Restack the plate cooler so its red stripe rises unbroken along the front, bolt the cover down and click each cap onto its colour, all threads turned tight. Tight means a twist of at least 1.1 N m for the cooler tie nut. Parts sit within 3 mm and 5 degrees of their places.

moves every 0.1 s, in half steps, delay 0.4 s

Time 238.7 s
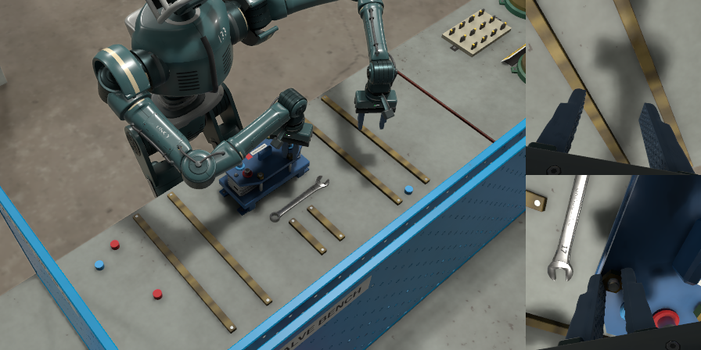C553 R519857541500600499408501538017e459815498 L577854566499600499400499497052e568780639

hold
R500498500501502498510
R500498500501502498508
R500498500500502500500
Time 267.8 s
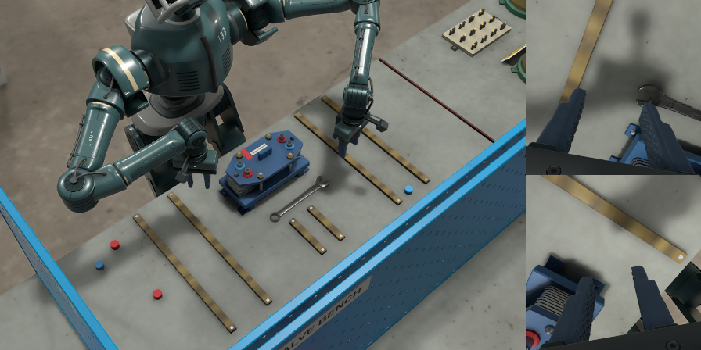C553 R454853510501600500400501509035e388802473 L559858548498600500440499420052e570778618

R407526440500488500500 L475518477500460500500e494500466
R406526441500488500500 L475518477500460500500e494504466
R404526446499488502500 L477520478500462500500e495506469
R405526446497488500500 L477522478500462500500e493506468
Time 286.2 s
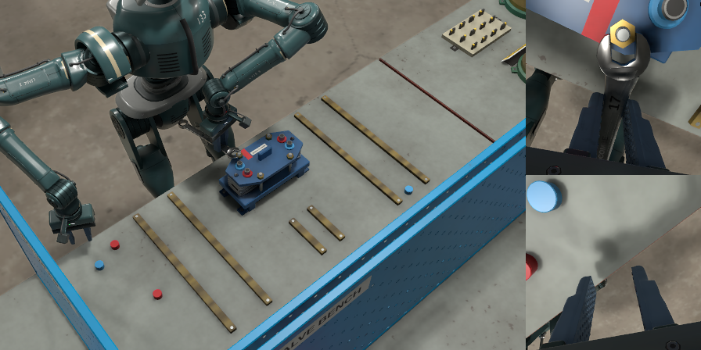C553 R373881486499600500402499478035e324785526 L468857551498600500439499421020e529771583

L514498517500540500500
L517500520501544498500e516494516
L522500524503550497500e511494515
L528500529504554495500e513496516
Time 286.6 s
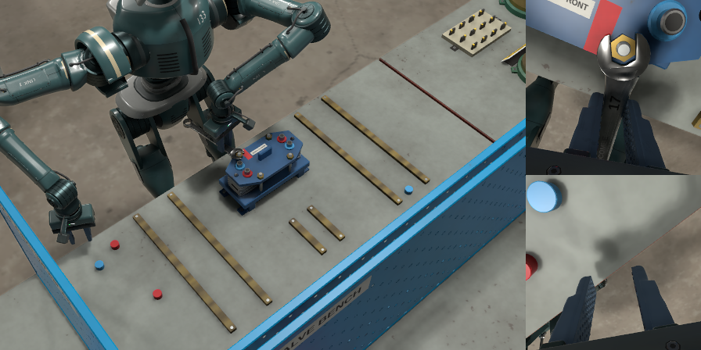C553 R373881486499600500402499478035e324785526 L470857551497600501434498425020e531772585

L534500531505556494500
L541500535506556492500
L550500537507556488500
L557500538509558486500
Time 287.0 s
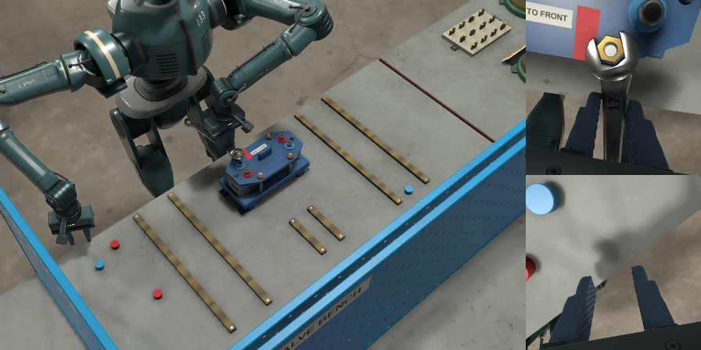C553 R372881486500600500402500478035e324785526 L470857551494600498419494442025e533772587

L508500506499500502500e500500500
hold
hold
hold
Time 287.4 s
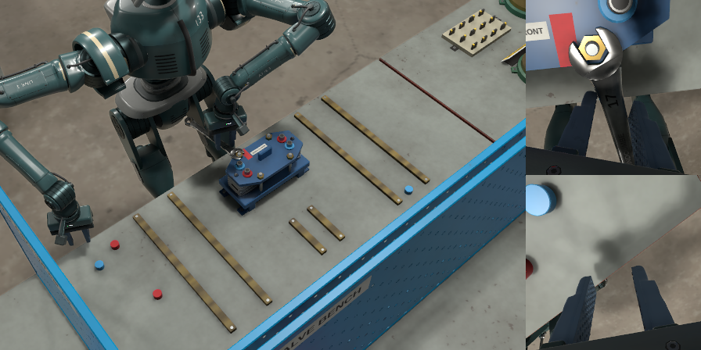C553 R371882486500600500402500478035e324785526 L470857552490599496407489465032e536773590

hold
L509500508
hold
L505502507
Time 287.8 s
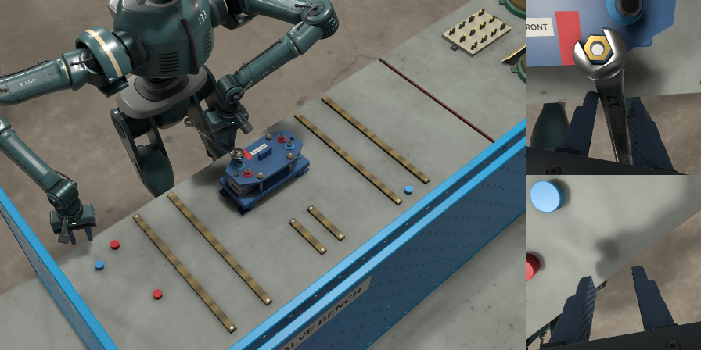C553 R373881486499600500402499478035e325785526 L470856551487599494412485456029e537774591

L503502505
L502502504
L500502503
L499500502
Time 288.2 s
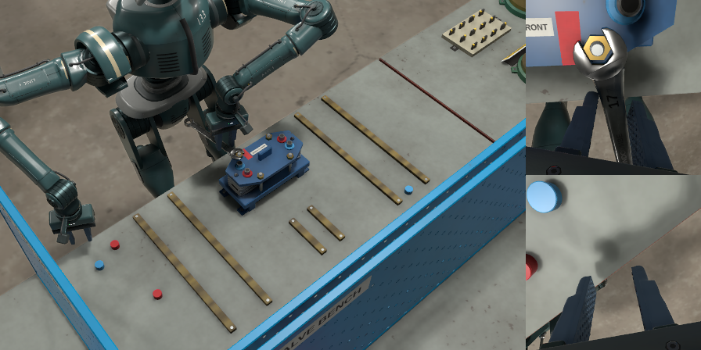C553 R373881486499600500402499478035e324785526 L470857551487599495411486456029e537774590

hold
hold
L499500502498520496500
hold
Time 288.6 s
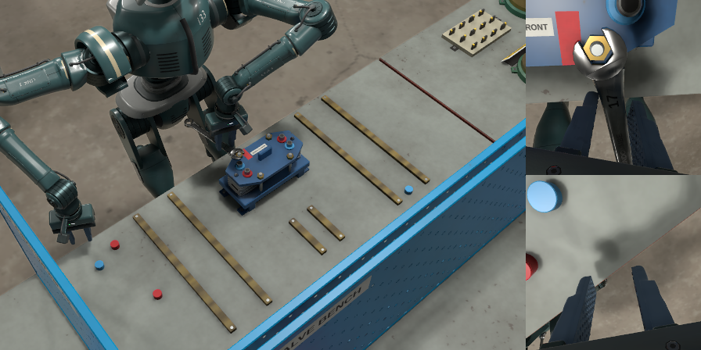C553 R373881486499600500402499478035e324785526 L470857551488599495411487456029e536774590

L499500502500524497500
L500500500500524497500
L500500500500524497500
hold
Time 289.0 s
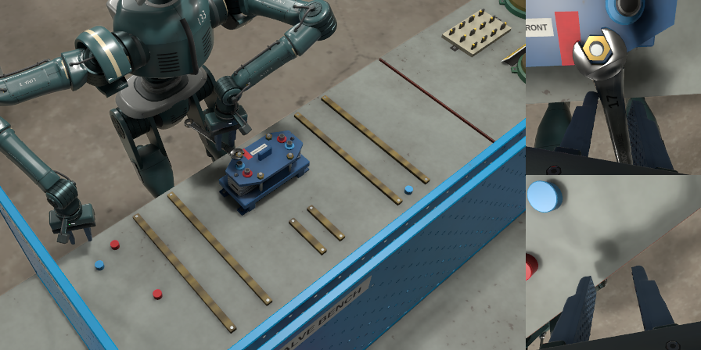C553 R373881486499600500402499478035e324785526 L470857551489599495411488457029e536774589

hold
L500500500500508497500
L498500499502494494500
L498500499504482493500
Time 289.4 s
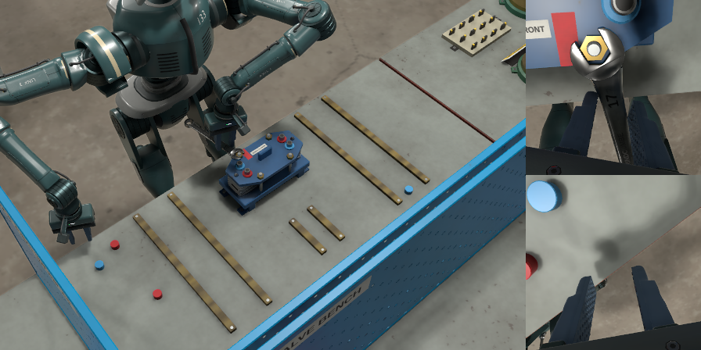C553 R373881486499600499402499478035e324785526 L470857551490599496409489459030e535774589

L497500500502476494500
L494500500503476497500
L493500502504476495500e488490490
L492500501504474495500
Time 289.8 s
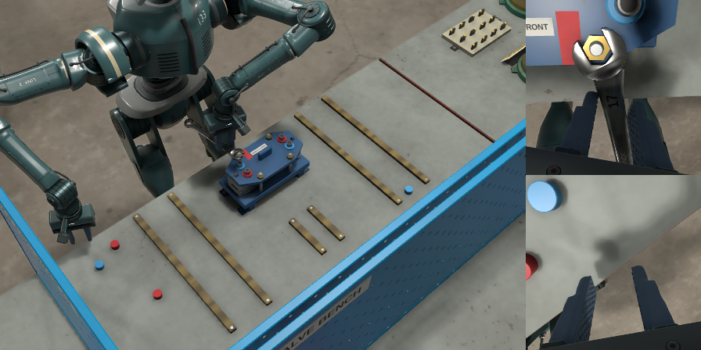C553 R373881486499600500402499478035e324785526 L470857551492600497412492453028e534773588

L490500502503476497500
L490500502501486498500
L490500502
hold
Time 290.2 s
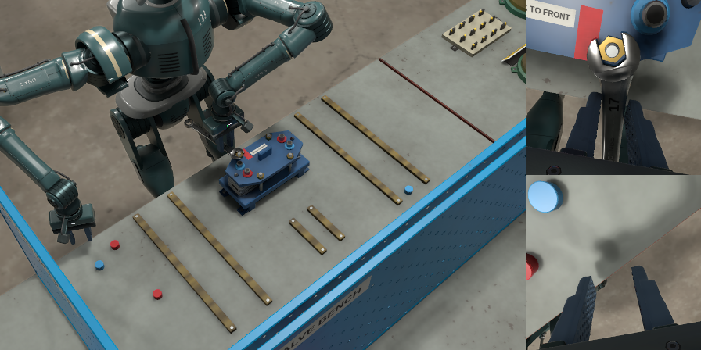C553 R373881486499600500402499478035e324785526 L470857551497600499425497434023e532772586

hold
L487496500503496505500
L484496500505488509500
L483496499504488508500
